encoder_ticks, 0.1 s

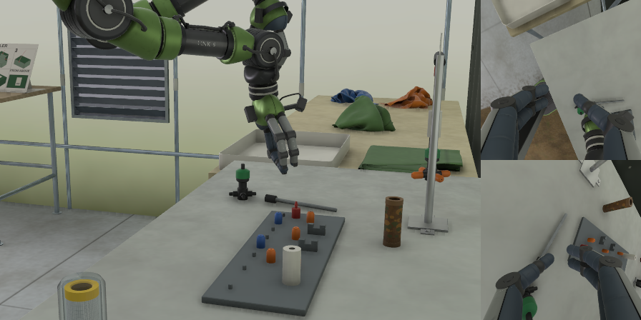R joints -29 31 53 4 -75 102, 626 -2 85, 26 -50 -82, 14 -82 55, 19, tips 0 -19 145, 12 17 147, -12 18 147. L joints 3 21 99 25 -95 140, 603 211 254, -7 7 -99, 71 -70 -10, 38, tips 0 28 145, 12 -27 147, -12 -27 147. Torso joints 820. Base. Camera 454 -1258 380, 6 97 -22, 100 -6 1
1720,2404,2650,2098,1200,3212,19,0,-19,145,12,17,147,-12,18,147,2078,2289,3174,2327,968,3643,38,0,28,145,12,-27,147,-12,-27,147,820,0,0,2048

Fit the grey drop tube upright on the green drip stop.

1750,2393,2672,2165,1240,3287,19,0,-19,145,12,17,147,-12,17,147,2078,2289,3174,2327,968,3643,38,0,28,146,12,-27,147,-12,-27,147,820,0,0,2048
